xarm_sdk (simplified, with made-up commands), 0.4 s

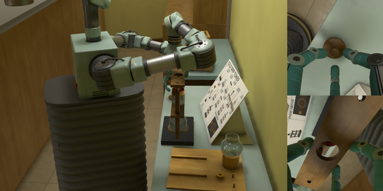R 371 -40 304, -1 -1 -100, -94 35 0, 66, tips 0 -51 146, 31 19 146, -29 19 146. L 483 321 63, 0 0 -100, 71 71 0, 34, tips 0 25 146, 21 -13 146, -22 -13 147. Base. Camera -118 -1537 933, 20 88 -42, 97 -24 -4
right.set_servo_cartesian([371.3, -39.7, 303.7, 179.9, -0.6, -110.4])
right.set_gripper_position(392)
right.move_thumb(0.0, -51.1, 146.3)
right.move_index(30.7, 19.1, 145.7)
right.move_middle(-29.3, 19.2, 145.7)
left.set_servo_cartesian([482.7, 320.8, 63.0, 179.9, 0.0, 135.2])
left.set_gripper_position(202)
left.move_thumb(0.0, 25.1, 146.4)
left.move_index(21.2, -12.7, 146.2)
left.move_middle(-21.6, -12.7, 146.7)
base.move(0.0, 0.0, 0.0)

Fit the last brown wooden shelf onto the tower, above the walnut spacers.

right.set_servo_cartesian([369.9, -41.0, 291.4, 179.9, -0.6, -110.5])
right.set_gripper_position(301)
right.move_thumb(0.0, -31.0, 143.4)
right.move_index(29.8, 7.8, 143.8)
right.move_middle(-26.5, 5.1, 142.8)
left.set_servo_cartesian([482.6, 320.6, 63.2, 179.9, 0.0, 135.1])
left.set_gripper_position(204)
left.move_index(21.4, -12.9, 146.3)
left.move_middle(-21.6, -12.6, 146.3)
base.move(-0.1, -0.1, 0.0)
